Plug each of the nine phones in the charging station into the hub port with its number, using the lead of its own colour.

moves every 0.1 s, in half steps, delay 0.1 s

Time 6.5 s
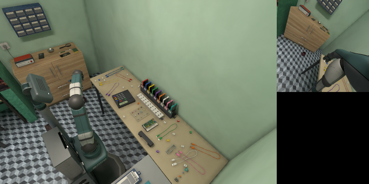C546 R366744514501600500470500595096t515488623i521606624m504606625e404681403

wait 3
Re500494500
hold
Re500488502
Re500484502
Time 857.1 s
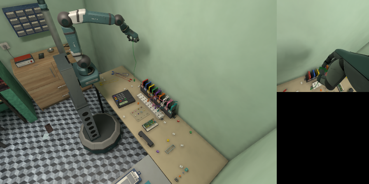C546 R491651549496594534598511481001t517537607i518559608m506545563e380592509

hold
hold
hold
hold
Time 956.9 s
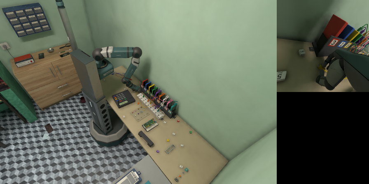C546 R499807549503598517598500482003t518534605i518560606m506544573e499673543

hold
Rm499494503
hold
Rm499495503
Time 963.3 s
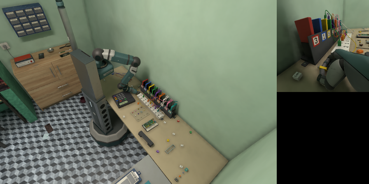C546 R504810553549567555575500434000t518537605i519555607m506543571e497698543

Rt501509495m500500497
Rt501510494i502489494m500500497
Rt501511494m500500497
R498486500m500500497
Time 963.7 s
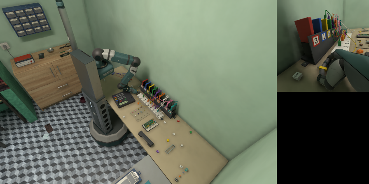C546 R504810553549567556575500434000t518537606i519555608m506543567e497698543

R492472503
R475466509494494505500t501512494i502489493m500501498
R455466515487486509500
R440468520481478512500t501512493i502488492
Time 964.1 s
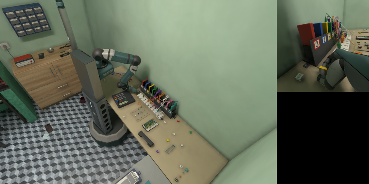C546 R501805553547569555576500435000t518537606i519555608m506543564e498694544

R432472523477474514500t501513492i500487491m500501499
R433478529477468514500
R439486537477464512500
R448494542477460508500i501487491
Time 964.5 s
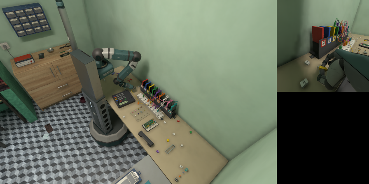C546 R485799559526583550589499454000t518537606i521555608m506545563e498687554

R455502547477456506500
R459504551478454504500
R459504551478454504500
R459504551478452502500
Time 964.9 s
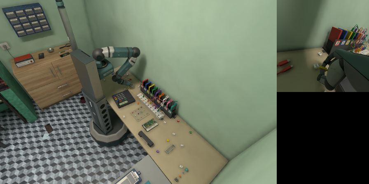C546 R476799567509591541598498482000t518537606i519555608m506545563e495685565

R461504550480452502500
R466504544482458502500
R473504533486466499500
R484504520492480499500
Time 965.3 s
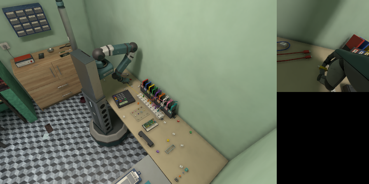C546 R467800577496596527599499517000t518537606i519555608m506545563e488680581

R493504509
R498502502500500502500
hold
hold
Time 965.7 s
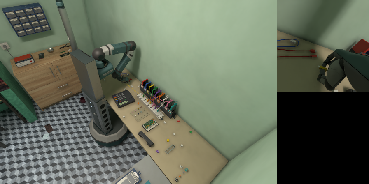C546 R465801579494597523597500526000t517537606i519555608m506545563e486680585

hold
hold
R505510493500504500500t503512493i502488493
R513520489500506500500t502510495i501490495
R515522486500508500500t502508495i501491495
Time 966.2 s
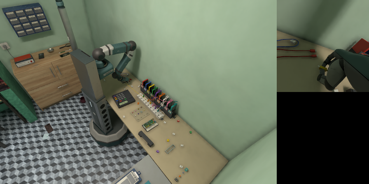C546 R465802579494597523597501524000t518537606i519555608m506545563e486680584

R513520487500508500500t502508496i502492496
R507520491t501507496i501493496
R505516493500502498500t501506497
R504510496i501494497
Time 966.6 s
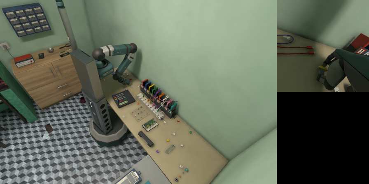C546 R468807576495597524598500520000t519537606i519555608m506545563e488685580

R502504498500502500500
hold
R500498500500500500500
Rt500504498i500496498
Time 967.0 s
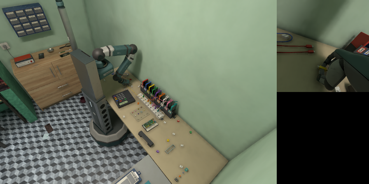C546 R468808576495597524598500519000t519537606i519555608m506545563e489686579

R500502500t500501499i500498499
R500504500t500499500i500501500
R500504500t500497500i500503500
R500504500t501495502i500505500
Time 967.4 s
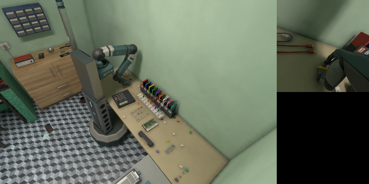C546 R468808576495597524598500519000t518535606i519555608m506545563e489686579

R500504498t500490500i499511499m500499505
R502504498t499492500m500499506
R502502498500502500500t499498499i499505500m500500506
R502502498m500500506
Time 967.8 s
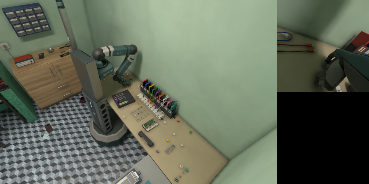C546 R468809576496597524598500519014t518526606i518566607m506544568e489687579

Rm500500505
Rm500499504
hold
hold
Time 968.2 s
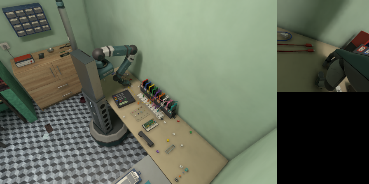C546 R469810575496597524598500518011t518528606i518566608m506543574e489687579

R503476494500502500500
R508454483498506500500
R519460466496512500500
R525478449496518498500
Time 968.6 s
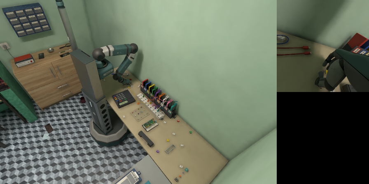C546 R471803572497597522599500513011t518529606i518566608m506543574e492681574

R528488441494520499500
R528490441494520499500
R523492451494516501500
R516494462496512500500
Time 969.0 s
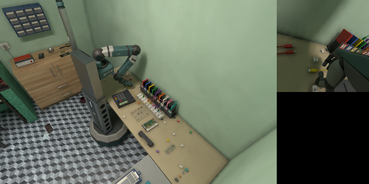C546 R476801561500598519600500500011t518529606i518566608m506543574e496678561

R509496475498508500500
R507498487498504500500
hold
R502500498
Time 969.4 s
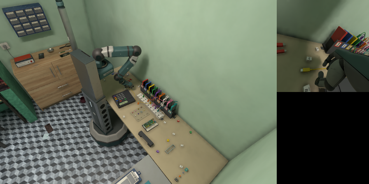C546 R478800556501598517600500495011t518529606i518566608m506543574e498676554

hold
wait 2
R499502508489480495500i500499500
R498506516477460490500
R496508523468446487500
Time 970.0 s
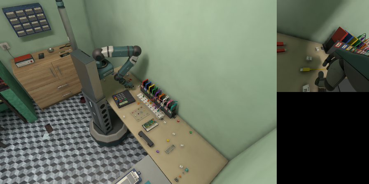C546 R478800556501599514600499501011t518529606i518566608m506543574e498676555

R495508527464436484500
R493510529462432482500
R495510529462432480500
R495510527464438482500
